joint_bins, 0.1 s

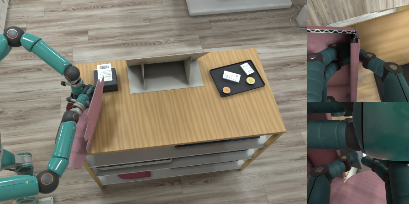R joints 87 24 -70 78 41 -24 32, 611 198 919, 50 77 -40, 19 35 91, 3, tips 0 -7 143, 12 13 146, -12 13 147. L joints 109 58 -101 88 100 -71 -67, 544 221 857, -1 7 -100, 44 90 6, 5, tips 0 5 144, 12 -18 146, -12 -18 146. Torso joints 440. Base. Camera 697 -610 2203, 14 45 -88, 96 -27 1

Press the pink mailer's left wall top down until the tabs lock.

128 128 128 128 127 128 128 59 128 127 128 128 128 128 128 128 128 128 128 128 128 128 128 128 0 128 128 128 128 128 128 128 128 128 128 128 128 128
